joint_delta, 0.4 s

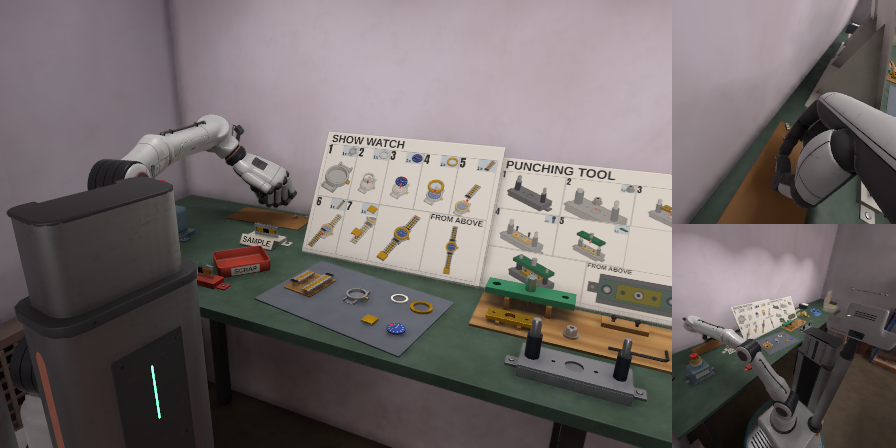R joints 69 36 55 -66 89 80, 195 -757 39, 10 -34 -94, -95 -30 0, 0, tips 24 55 155, 27 77 157, 9 64 89, -14 61 79, -31 59 72. Torso joints 193. Base. Camera -793 345 539, 54 -77 -35, -82 -57 0

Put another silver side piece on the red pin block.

R523323697579371443500t501507497i501494497m500500500r500500500l501500500 B500500500
